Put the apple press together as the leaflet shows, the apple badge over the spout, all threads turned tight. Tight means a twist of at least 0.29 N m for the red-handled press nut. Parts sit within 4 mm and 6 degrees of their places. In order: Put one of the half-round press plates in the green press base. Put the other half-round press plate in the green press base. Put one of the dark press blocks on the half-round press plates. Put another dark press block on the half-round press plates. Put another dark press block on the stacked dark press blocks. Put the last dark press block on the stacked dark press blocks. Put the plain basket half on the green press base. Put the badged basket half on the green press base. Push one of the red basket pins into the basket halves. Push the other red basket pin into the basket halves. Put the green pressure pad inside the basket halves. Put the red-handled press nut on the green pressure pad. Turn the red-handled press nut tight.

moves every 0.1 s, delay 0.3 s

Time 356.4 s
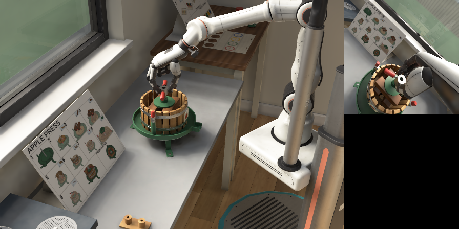C533 R492727640499600498400499506027t521545676i533593677m508593677r485561579l469560572e622635618

R502500499500521499500
R502500500500522499500
R501501500501524499500
R501501499501525499500
R501500499501527499500
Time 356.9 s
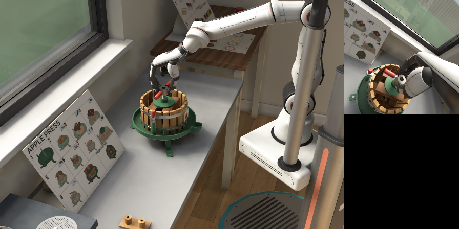C533 R492727640498600498412499547027t520545676i533593677m508594677r485561579l469560572e624635617

R501501500501526499500t503518494m501489496
R501501500500524499500
R501500500500518499500
R501500500500512499500
hold
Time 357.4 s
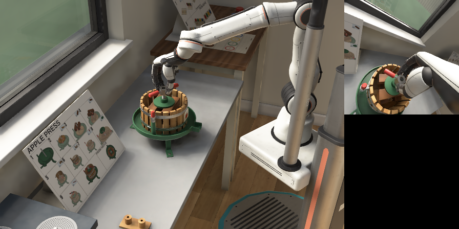C533 R491727640497600500444498583027t520545676i533593677m509594677r485561579l469560572e616636617

hold
R502501500t503516496i499490498m499491497
Rt501507498i499496499m500496499
Rt500499500i500501500m500501500
hold
Rt500498500i500502500m500502500
R501500499500500500500t500498500i500502500m500502500
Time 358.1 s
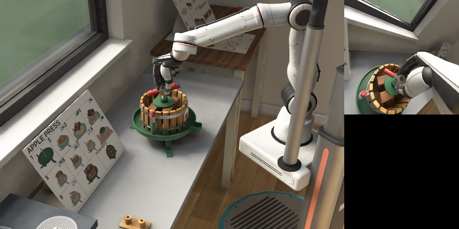C533 R491727640498600501456498590028t521544676i534593677m509594677r485561579l469560572e611636617

hold
R501499500m500501500
hold
R501493500
R501485500m500499500r501500500l499500500
R501481500
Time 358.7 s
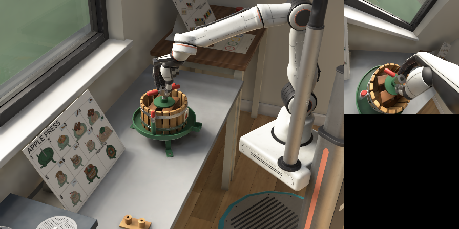C533 R491728640498600501457498590035t521541676i534597678m509597677r485561579l469560572e611636617

R501483501i500499500
R500490501t500497500r500497503l501498503
R501496500t500496500r499498505l501499504
Rt500496501i500501501m500501501r500495507l502498506
Rr500498509l502496505
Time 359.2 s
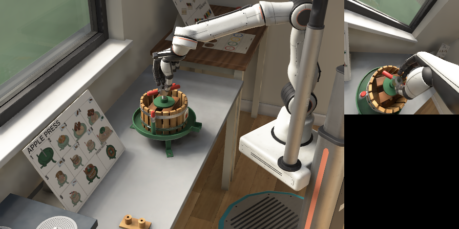C533 R491721640498600501456498590034t521541676i534596677m509596677r486561579l467560572e613636617

Ri500501500l502497505
Rt501499500r500501505l501499505
R501500501r500500503l500501504
Rr500500503l500500503
R501500501
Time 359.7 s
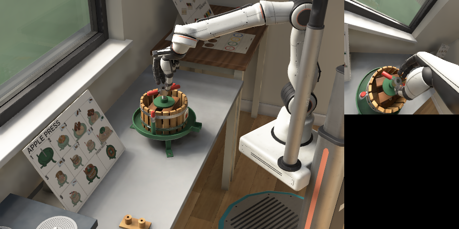C533 R491720640498600501456498590039t521537677i534597678m509597678r486556590l470555580e613636617

hold
hold
Rt503501500i500504501
Rt533516498i502522502m500514504r500499505l501500501
Rt563543483i504563492m500543506r498507539l500500517
Rt569570460i504591469m499586491r492559575l492521551
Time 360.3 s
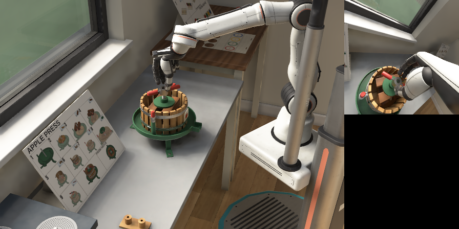C533 R491720640498600501456499590040t521536676i534597678m509597678r486557594l470555584e613636617

Rt538584441i502581458m497600467r490623557l478579558
Rt495574443i500543469m497576461r491639505l471614521
Rt480546464i500514486r496586477l478592490
Rt491515486i499501500m499509490l493544476
Rt499494506i492476522m499480516r501495504l500510490
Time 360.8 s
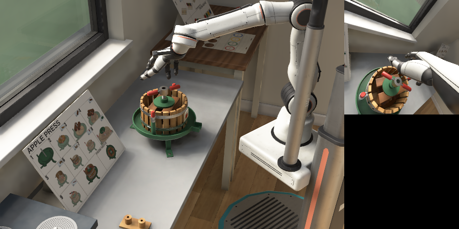C533 R491721640498600501457498590059t601616629i538695647m508697664r477642673l455600648e613636617

Rt498471518i486432541m498410532r503449523l503482512
Rt480453520i488390536m501359494r507384504l513424519
Rt461440507i496392514m503373442r509374454l523390483
Rt455445492i500432498m503434431r507416430l522411446
Rt467462490i501474495r504473447l517461447
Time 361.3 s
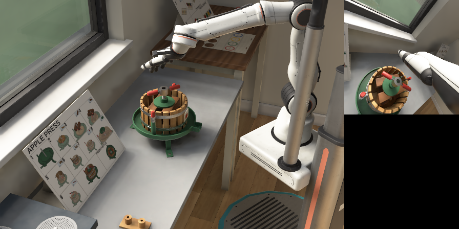C533 R491720640498600501456499590010t581629620i527659672m505660677r477666665l444659634e613636617

Rt485483495i500491497m501499488l507495475
Rt495498495i500496499r500499491l501499492
R502499503t498499498i500498499r500501493l500501494
R505499510t498499497l500501495
R508498518500500499500
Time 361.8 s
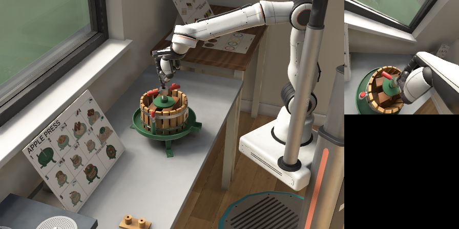C533 R491720640498600501456498590000t533563618i525569677m509562606r486556600l469555590e613636617

R512498527t498501497
R513501529501500499500i499502501
R511509524
R506515514
R503516506i500501501
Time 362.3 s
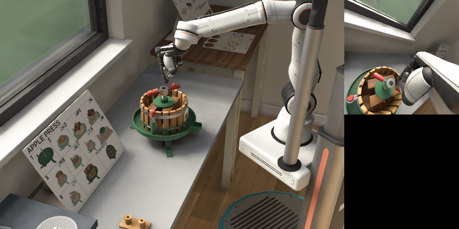C533 R495720649499600501456499590000t530561615i525565676m509562605r486558594l469555585e615636617

R502513502501500500500
hold
hold
hold
hold
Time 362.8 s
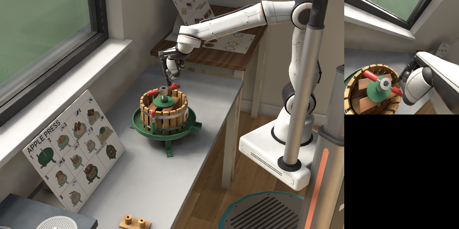C533 R497727655500600501456499590000t530562614i525567677m509562605r486558594l469555585e615636618

R510500494
R519500485
R522499471
R517500459
R501501454499500499500
R483502455
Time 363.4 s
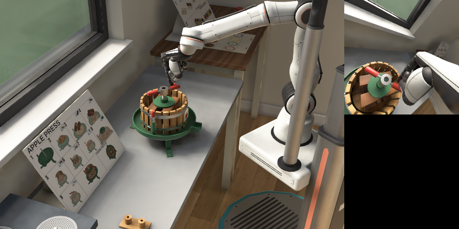C533 R501728652500600502456498590000t530562614i525567677m509562605r486558594l469555585e619635617

R466502467
R455502483
R453501504
R457500523i499501500
R471499539
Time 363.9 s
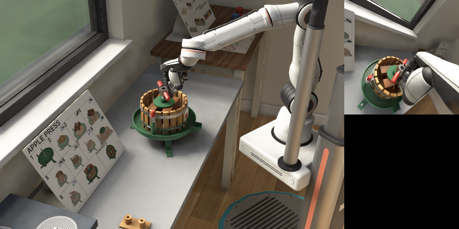C533 R497728630500600502456498590000t530562614i525568677m509562605r486557594l469555585e614636616

R489499547
R510498548
R527498543
R542498526i499504501
R550499509
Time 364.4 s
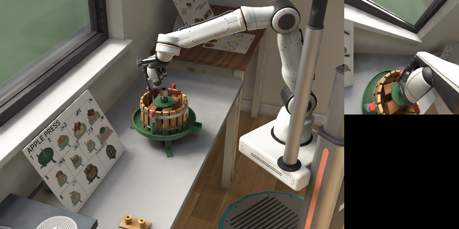C533 R479729642502600501456500590000t530562614i525565676m509562605r486557594l469555585e597639617

R547499487i499505502
R539500470i499505502
R521501458501500499500i499506502
R504502453i499503501
R483502455
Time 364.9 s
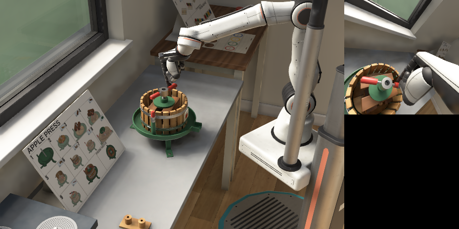C533 R499729652499600501456499590000t530562614i525566676m509562605r486557594l469555585e618636618

R467502465
R456502483i500497499
R453501502i500496499
R457500522i500497499
R470500537
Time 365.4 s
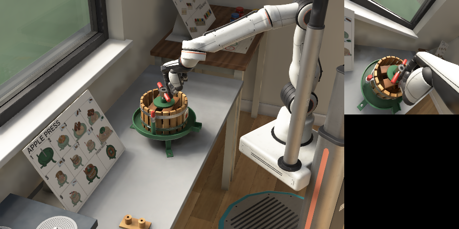C533 R497730630499600503456497590000t530562614i524572678m509562605r486557594l469555585e614636616

R489499547
R507498548
R527498542
R541498529i499503501
R549499508
